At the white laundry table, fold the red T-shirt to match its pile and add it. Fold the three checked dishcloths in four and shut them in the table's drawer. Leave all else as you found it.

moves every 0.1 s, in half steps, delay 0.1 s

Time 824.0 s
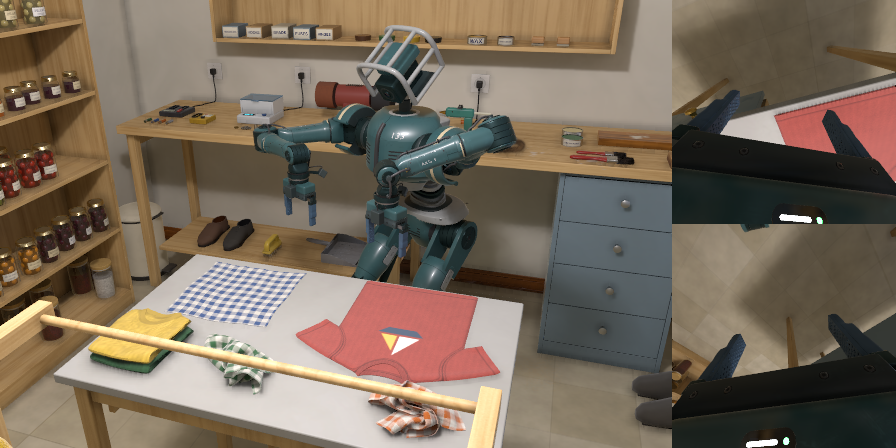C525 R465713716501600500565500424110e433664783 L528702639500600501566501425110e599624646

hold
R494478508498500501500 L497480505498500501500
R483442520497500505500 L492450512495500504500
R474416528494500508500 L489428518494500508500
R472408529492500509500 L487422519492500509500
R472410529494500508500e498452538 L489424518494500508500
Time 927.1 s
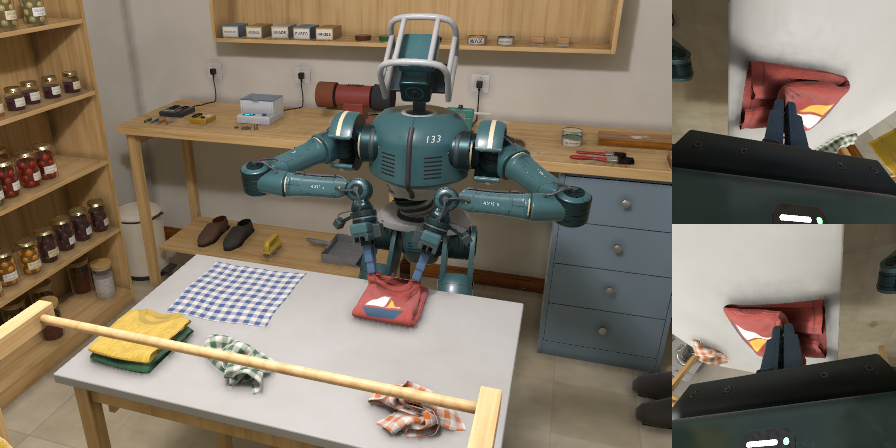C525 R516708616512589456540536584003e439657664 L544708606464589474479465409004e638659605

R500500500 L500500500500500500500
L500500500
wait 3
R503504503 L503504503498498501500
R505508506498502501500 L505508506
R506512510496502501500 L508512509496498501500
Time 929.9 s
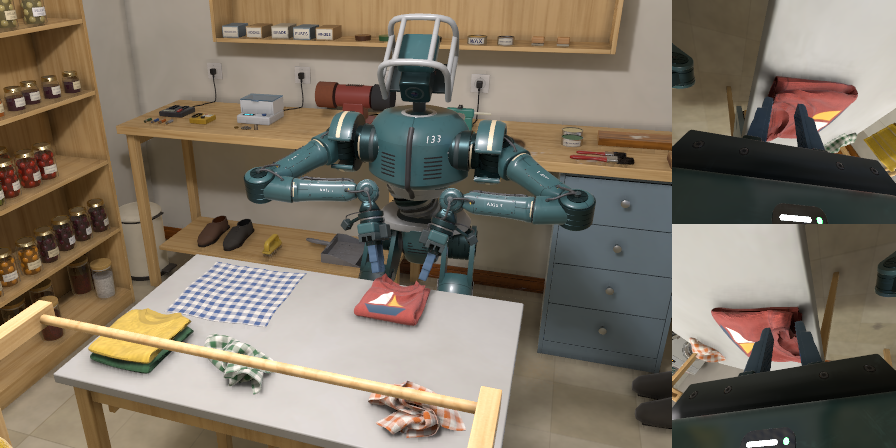C525 R520709624512589456540536584039e441660663 L550709614463589472480463409039e642660607

R493458495526492491500 L502458493526508491500
R492454491529492491500 L501454489531510490500
R494456492526492491500 L501456492529510491500
R497470497518494493500e496476501 L500472494519506494500
L500490500e496490498
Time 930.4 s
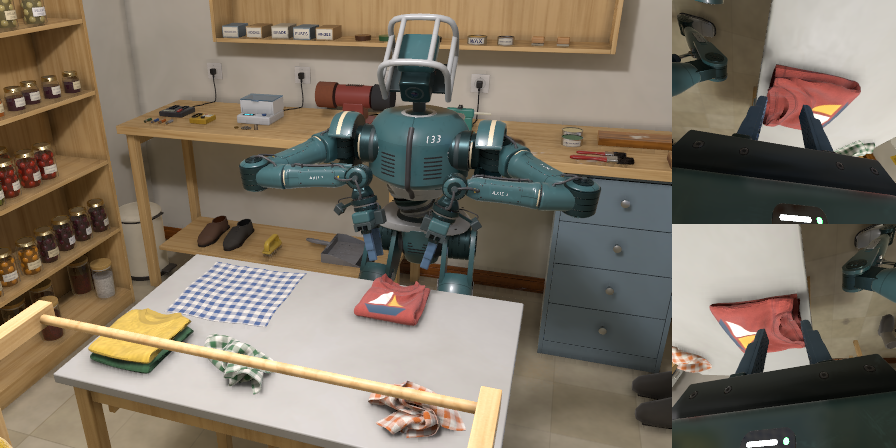C525 R519699623521595476536515592044e438652664 L550699612469595495471485405044e642652606

Le497492500
hold
L500502500
hold
hold
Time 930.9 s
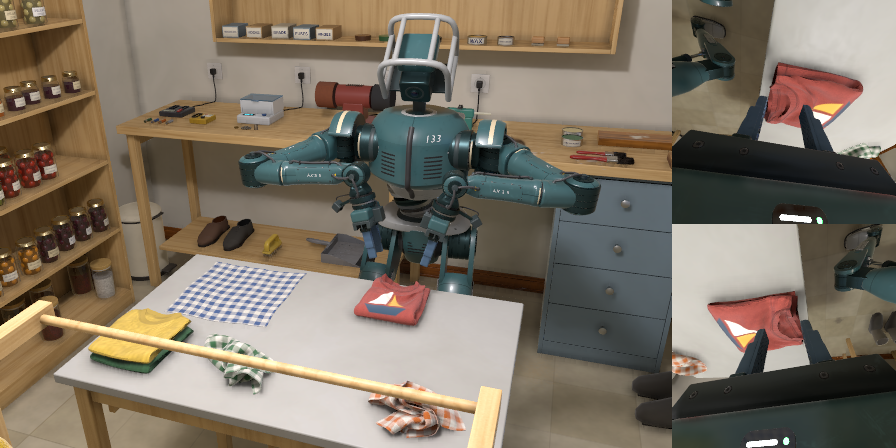C525 R519699623521595478536513592044e438651664 L550698613470595496471487405044e642651606

R502510499 L497510500
R503522497498500501503 L496522498497498500503
R505534496496502501500 L492534496496498501500
R507540496494502502505 L492540496494498502503
R507544496494502502500 L492544496494498502500
R506544495494502502500 L492544496494500502500
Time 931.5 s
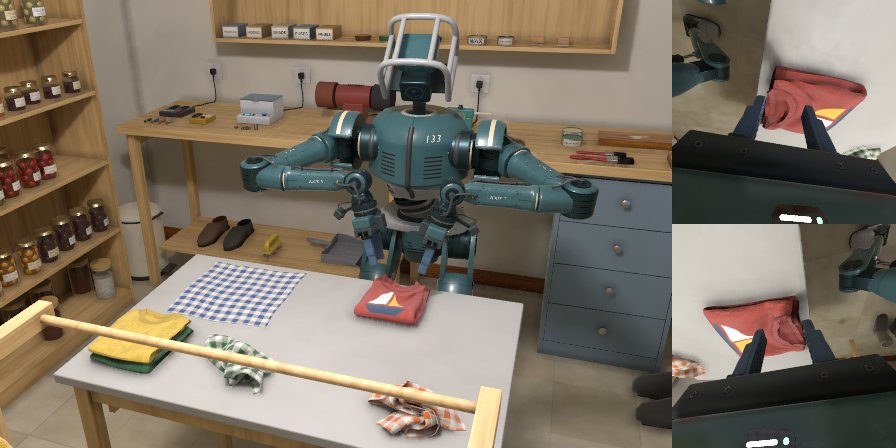C525 R520706623520595475536517592049e440656663 L549706612469595492473483405049e640656606

R506536495 L493536495496500501500
R505528496496500501500 L495528497496498501500
R502528499 L497530500
R500534500 L500534500
R500536500 L499534498
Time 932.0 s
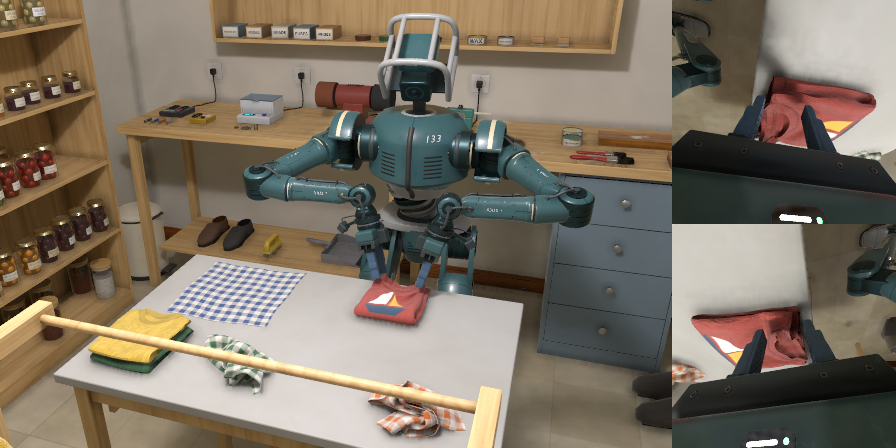C525 R521716622519594471537520591049e441661663 L547716611468594489474480406049e639661607

R500532500 L499532498
R500520500 L500522500
hold
hold
hold
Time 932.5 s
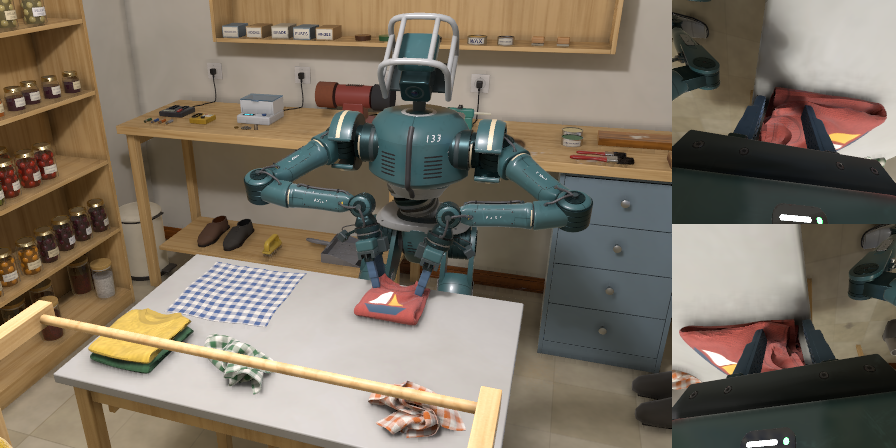C525 R521720622519594471537520591049e441664664 L547720611468594489474480406049e639663607

R499504496500502500494 L500510497500500500494
R496504493500502500487 L499508493500500500487
R496502485 L497506487
R498500488500500500490 L494506481497500500490
R498500488500500500490 L496504483496500501490
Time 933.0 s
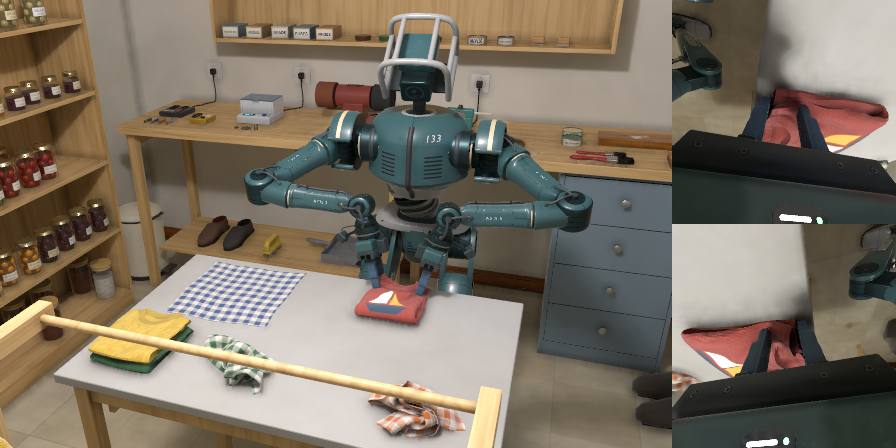C525 R521721620519594472537520591026e441664664 L547720610468594490473481406027e639663607

R495500491500500500493 L495502488498500501490
R495498491 L497502490
R496500493500500500493 L496502493500500500494
R498500491 L498502491
R499500493500500500493 L498502491500500500493
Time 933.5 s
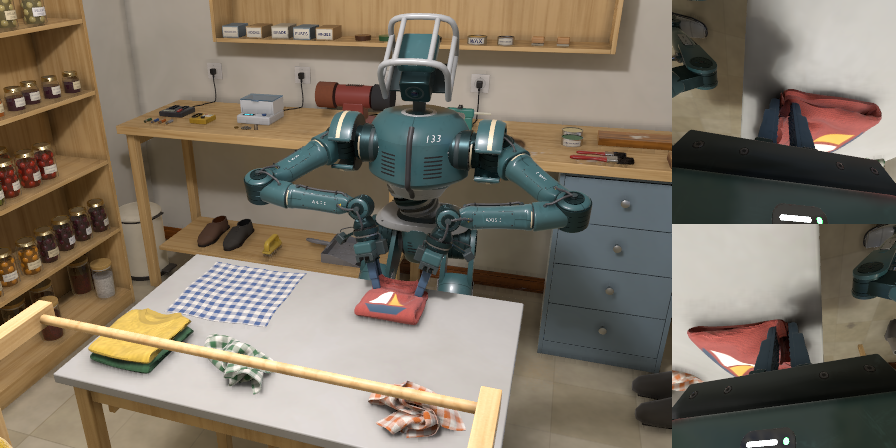C525 R520720618519594472537520591014e441663663 L546720608468594490473480406014e639663607

R498500491500500500493 L498502491500500500493
R496502493 L498502491
hold
hold
hold
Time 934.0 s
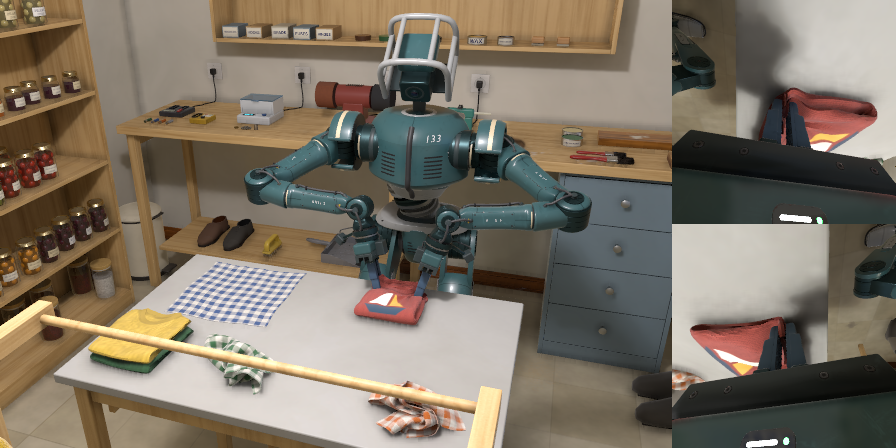C525 R520720617519594471537520591008e441663663 L545720606467594490473480406007e638663606

R499500498 L502500499
R499486498 L500486497
R497470497 L499470496
R497460497 L499460496e498474494
R499456496 L497456497
R499456496 L499456496
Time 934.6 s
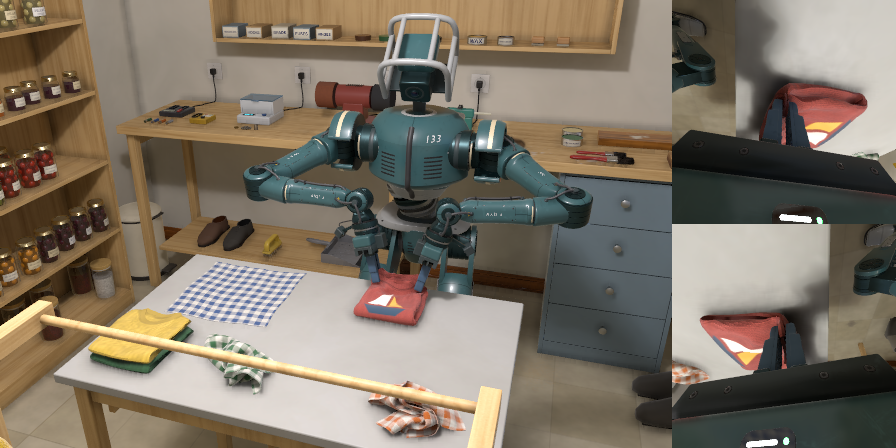C525 R519712616519594472537520591007e441659663 L545712605468594490473480406007e638658605

R499460496 L499460496
R499476498 L499474498
hold
R500500500
hold
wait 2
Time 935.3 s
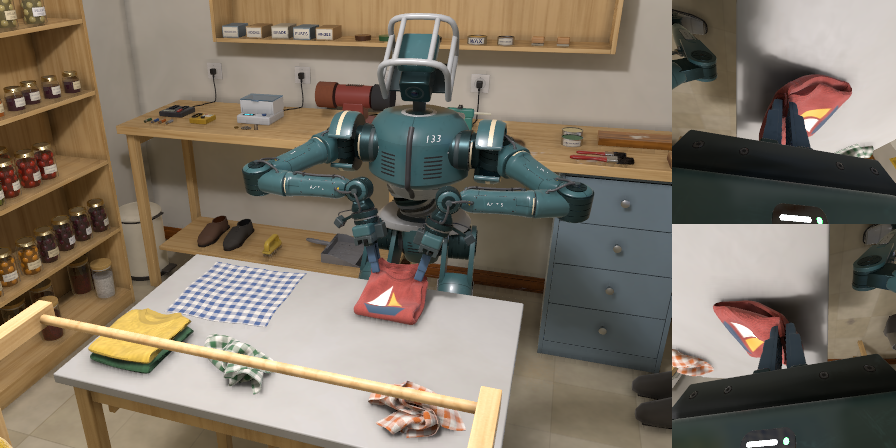C525 R519707615519594472537520591007e441656662 L545707605468594490473480406007e638656605

hold
R498488494498500501500 L498488494496498501500
R495474488494502502500 L495474488494498502500
R494460481491502502500 L494460481493498504500
R493452477490502503500 L493452477490496503500
R489446472488504505500e500464494 L492446472488496502500
R488444468488504505500 L488444468488496505500e496472495
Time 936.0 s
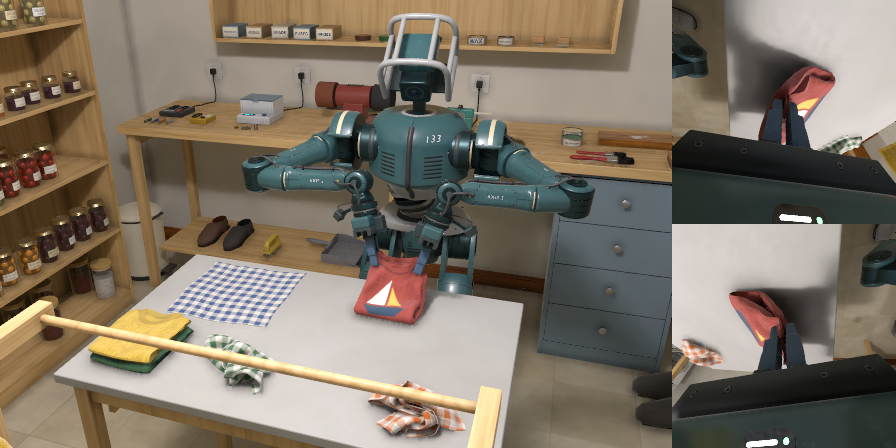C525 R518698611516592465538526589007e441651661 L544698601466592482476473407007e637652604

R487444464488504505500 L487444464488496505500
R488444461487504503500 L488444461487496503500
R486448459487504503500 L488450461487496503500
R486450459488504505500 L485450458488496505500
R487452456488504505500 L484452456488498505500
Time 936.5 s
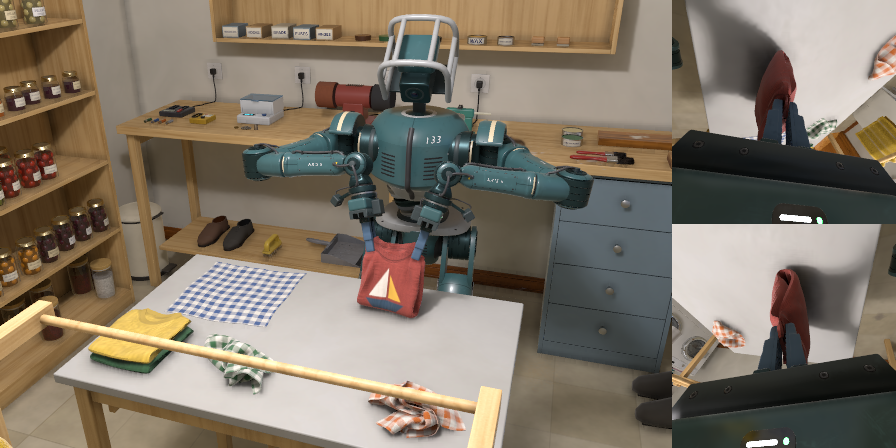C525 R514683601511589455540537583007e442643659 L540683591463588471480462409007e635645603

R484454453488502505500 L484454453490498503500
R481456450490502503500 L484456450490496503500
R483458449490504503500 L483458449490496503500
R483458446488504502500 L483458446488496505500
R480460446488504502500 L482460445488498505500
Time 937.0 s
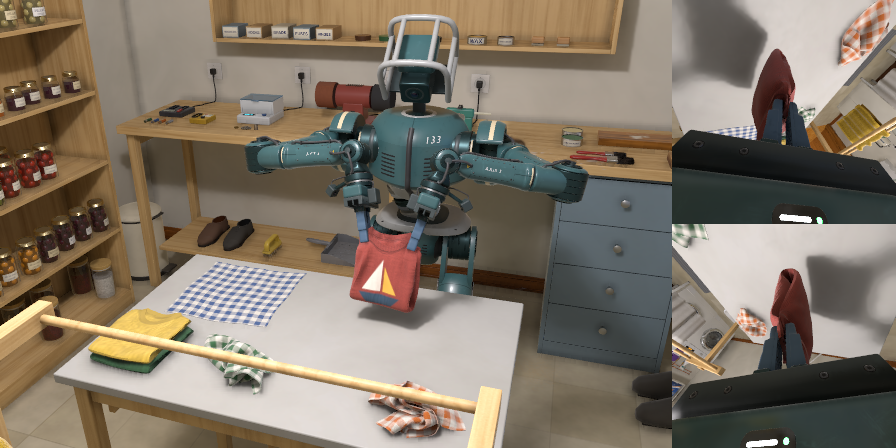C525 R510672588507584446541547578007e445639657 L536672578462584462484454413007e630641602

R482466447490502503500 L482466447490498503500
R484470450493502504500 L484472450491498502500e478482495
R486476459494502502500 L486478459494498502500
R488484471494502502500 L490484469496498501500
R494494484 L494492484
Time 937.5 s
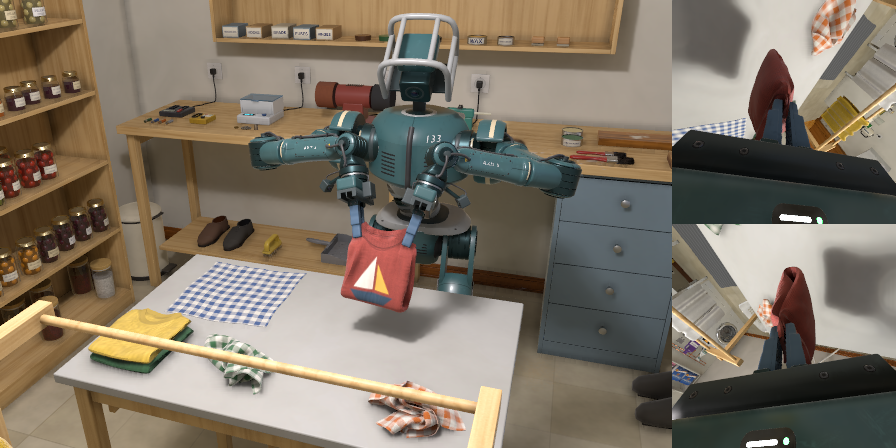C525 R505663575503580440541553574007e448636655 L531664564460580455487447416007e625638601

hold
L503498500498500501500
hold
L500500500
hold
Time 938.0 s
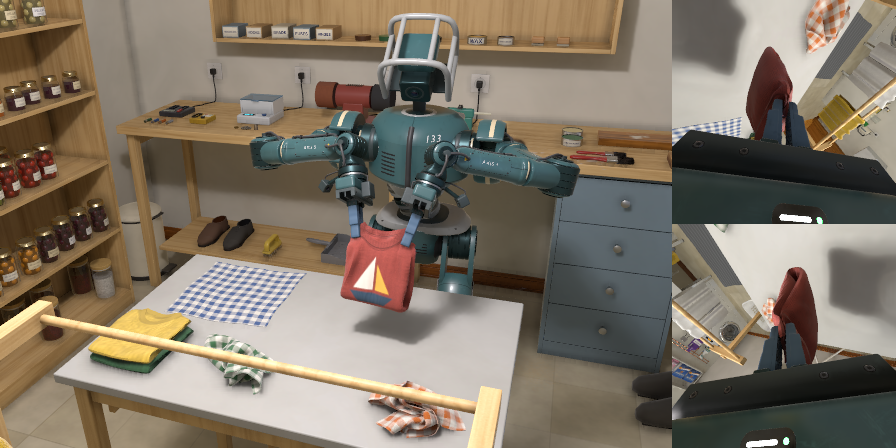C525 R505663574503580440541554573007e448636655 L531663564460580454487446417007e625638601

hold
hold
hold
hold
hold
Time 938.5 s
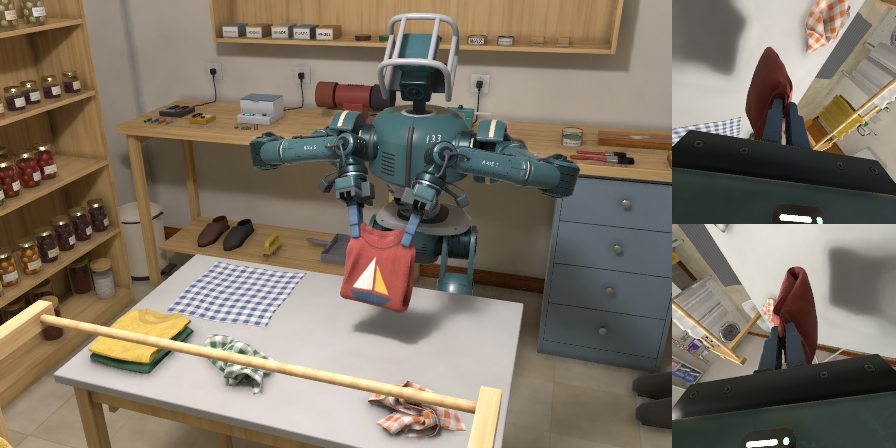C525 R505663574503580440541554573007e448636655 L531663564460580455487446417007e625638601

hold
hold
hold
hold
hold
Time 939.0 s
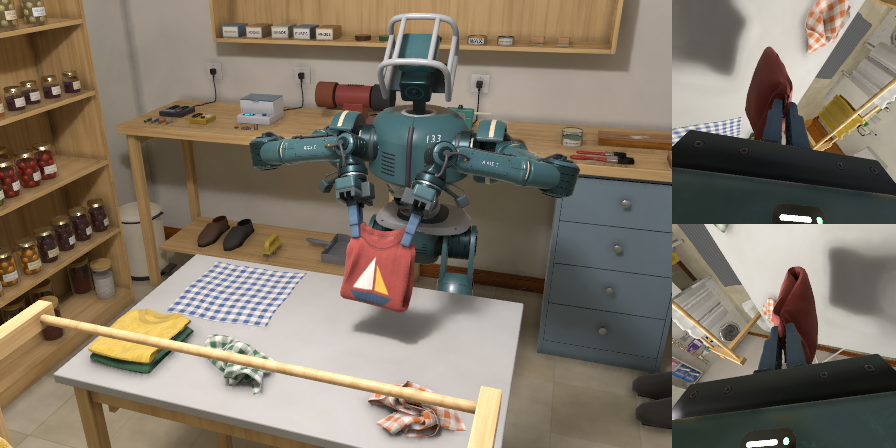C525 R505663574503580440541554573007e448636655 L531663564460580455487446417007e625638601

hold
hold
hold
hold
hold
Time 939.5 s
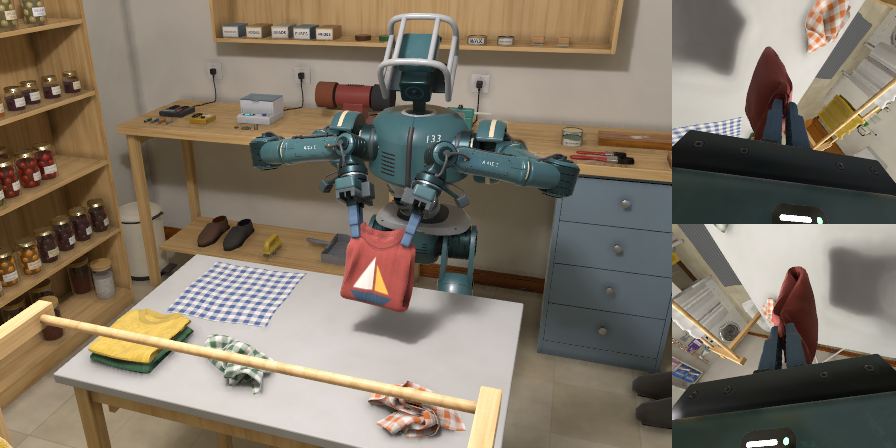C525 R505663574503580440541554573007e448636655 L531663564460580455487446417007e625638601

hold
hold
hold
hold
hold
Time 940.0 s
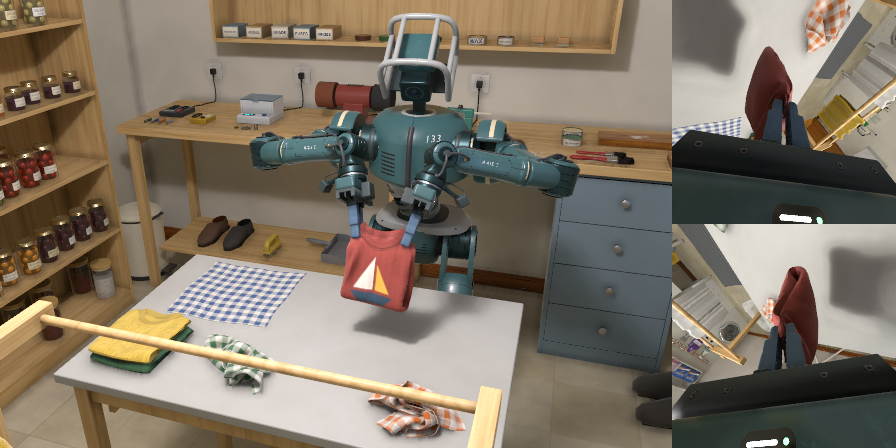C525 R505663574503580440541554573007e448636655 L531663564460580455487446417007e625638601

hold
hold
hold
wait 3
B501497500
B501493500
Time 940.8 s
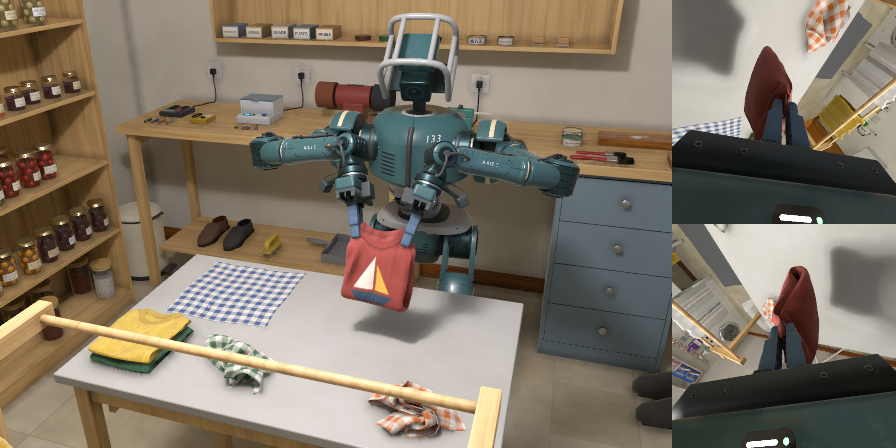C525 R505663574503580440541554573007e448636655 L531663564460580455487446417007e625638601

R497500500 B502489500
B502486500
B502483500
B503479499
B503476499
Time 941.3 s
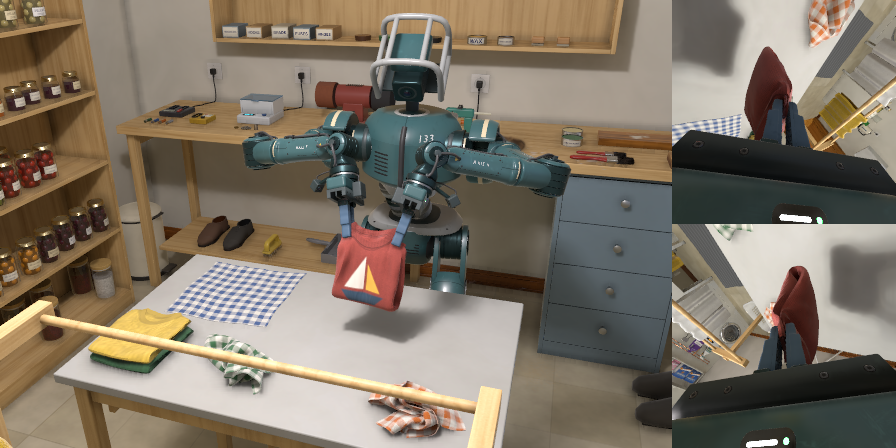C525 R498663575503580440541554573007e440636656 L524663565460580455487446417007e617638602

B504473500
B504471500
B504468500
B504466499
B505464499
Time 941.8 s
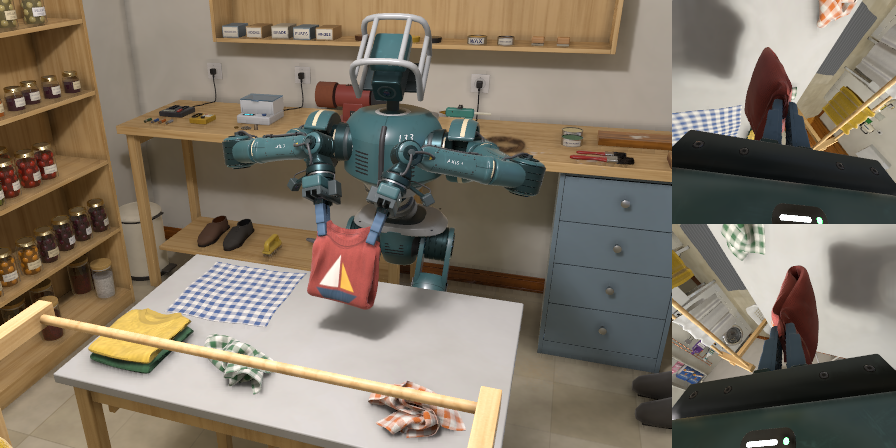C525 R482663578503580440542554573007e424636660 L508663568460580455487446417007e601638605

B506463499
B506462500
B505461500
B505460500
B505460499
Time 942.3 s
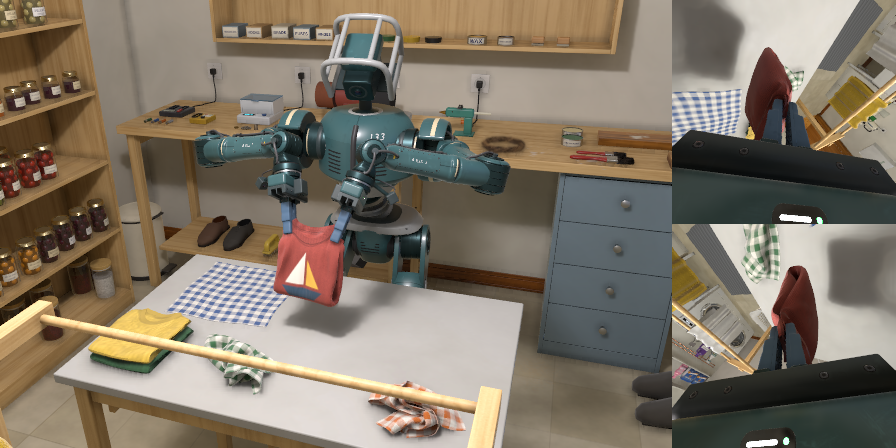C525 R462663582503580440542554573007e403636664 L488663572460580455487446417007e580638609

B505461499
B505462499
B505462500
B505463500
B505465499
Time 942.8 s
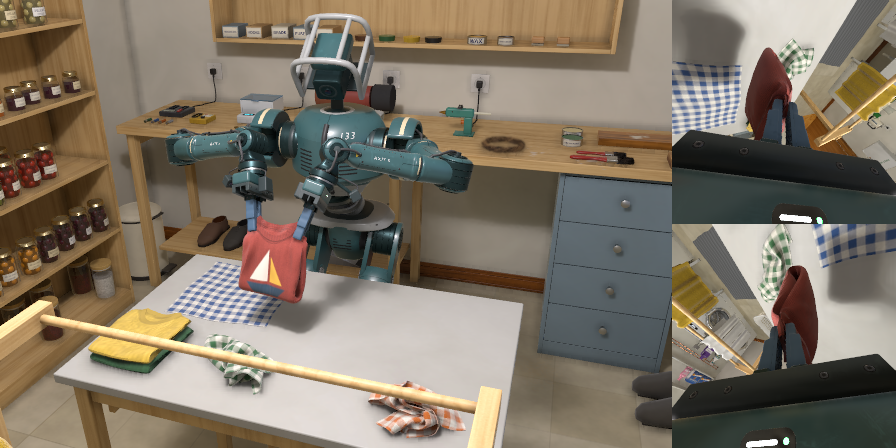C525 R441663586503580440542554573007e383636668 L467663576460580455487446417007e559638613

B505468499
B504470500
B504472500
B503474499
B503477499
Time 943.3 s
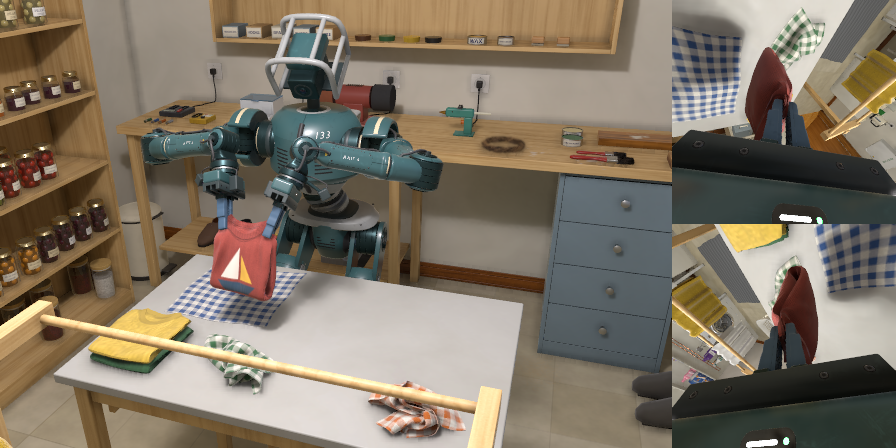C525 R424663590503580440542554573007e367636671 L450663579460580455487446417007e543638616

B503481500
B502484500
B502488500
B501492500
B501495500
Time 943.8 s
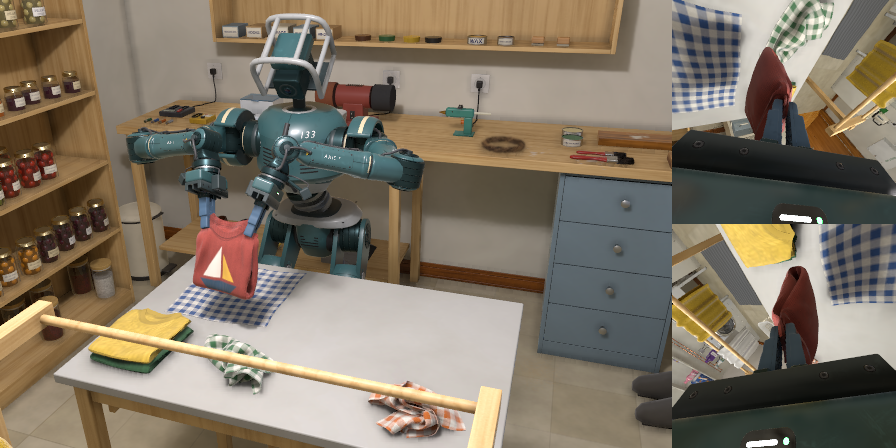C525 R415663592503580440542554573007e359636673 L441663581460580455487446417007e536638617

hold
hold
B500499500
B500497500
B500496500
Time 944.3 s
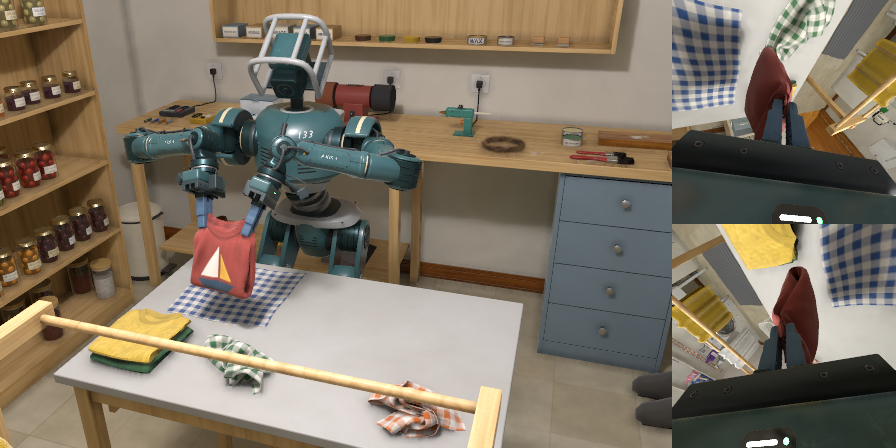C525 R414663592503580440542554573007e358636673 L440663581460580455487446417007e535638618

B501495500
B501495500
B501494500
B501493500
B501492500
